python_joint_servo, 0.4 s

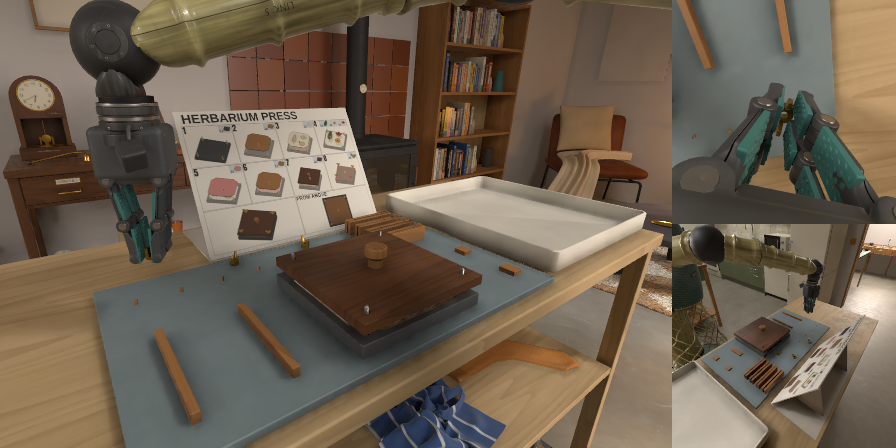R joints 104 18 60 65 114 74 -82, 943 -80 946, 0 0 -100, 85 53 0, 12. Torso joints 641. Base. Camera 539 235 1140, 39 -86 -34, -91 -42 1
arm.servo_j([1.823, 0.315, 1.049, 1.135, 1.982, 1.289, -1.436])
arm.gripper.move(0.012)
torso.move(0.641)
base.move(0.000, 0.000, 0.000)

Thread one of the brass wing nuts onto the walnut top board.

arm.servo_j([1.882, 0.464, 1.072, 1.459, 1.894, 1.269, -1.901])
arm.gripper.move(0.000)
torso.move(0.640)
base.move(0.000, 0.000, 0.001)
